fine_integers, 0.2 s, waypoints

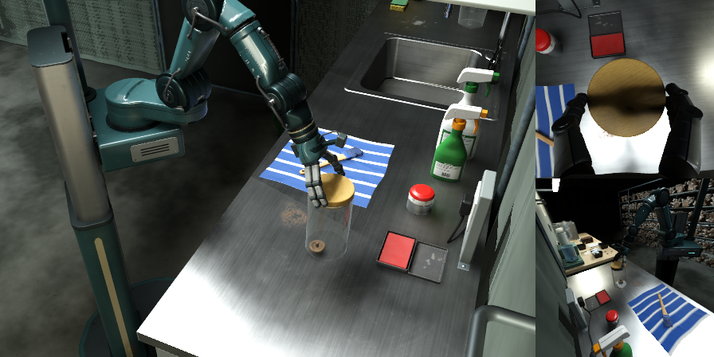R 402 -400 181, 33 -39 -86, -76 -65 0, 99, tips 0 -56 123, 10 58 124, -10 58 124. Camera -55 -1186 918, 29 73 -62, 93 -37 0
40225,-40029,18090,25747,-11879,6988,9940,0,-5605,12322,967,5769,12350,-967,5781,12392

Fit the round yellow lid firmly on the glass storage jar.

40231,-40023,18090,25747,-11877,6985,10403,0,-6057,12321,967,5887,12355,-967,5839,12489
